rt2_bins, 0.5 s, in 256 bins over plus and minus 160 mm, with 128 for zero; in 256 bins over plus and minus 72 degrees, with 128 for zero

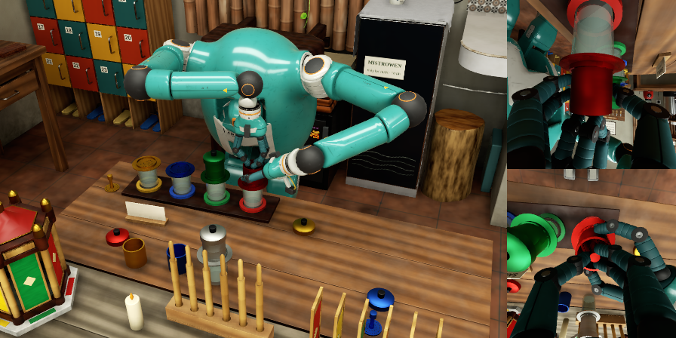R 369 107 922, 2 0 -100, -11 99 0, 2, tips 0 -9 145, 12 11 146, -12 9 145. L 370 113 886, -35 -77 -54, 90 -43 1, 48, tips 0 33 145, 12 -33 146, -12 -31 146. Base. Camera 1580 525 1723, -80 -27 -54, -31 95 -2

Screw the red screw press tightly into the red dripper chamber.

0 126 129 128 129 129 39 255 128 128 128 128 128 128 128 128 128 128 128 128 128 128 128 188 128 128 128 128 128 128 128 128 128 128 128 128
